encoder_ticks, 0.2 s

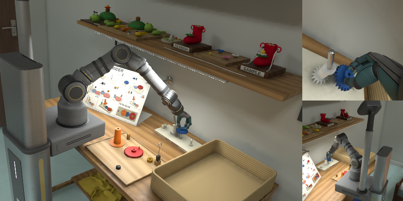R joints 16 49 -25 89 -105 -18 114, 536 -294 88, 1 0 -100, 88 -47 1, 16, tips 12 25 104, 21 54 106, 5 53 105. Torso joints 576. Base. Camera -587 -1003 811, 70 59 -41, 67 -73 10
2228,2610,1768,3062,851,1843,3349,16,12,25,104,21,54,106,5,53,105,576,0,0,2048

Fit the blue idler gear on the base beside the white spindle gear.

2244,2597,1800,3086,901,1889,3302,1,13,34,102,20,48,104,5,50,104,576,0,0,2048
